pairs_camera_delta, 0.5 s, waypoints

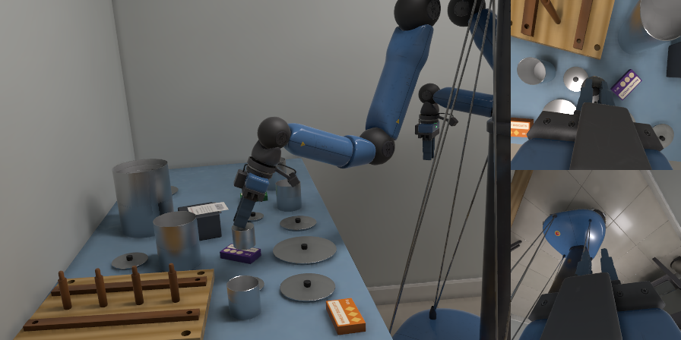R 627 -52 1798, 8 96 26, 57 -26 78, 21. L -35 119 1179, -35 91 23, -6 -27 96, 16. Base. Camera 574, -8 -96 -27

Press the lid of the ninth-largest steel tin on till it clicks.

R: position x=+0 y=+0 z=+0 | L: position x=-1 y=+36 z=-147 rotation rx=-0.2 ry=-0.1 rz=+0.0 grip=-16 | base forward=+0 left=+0 turn_left=+0.0
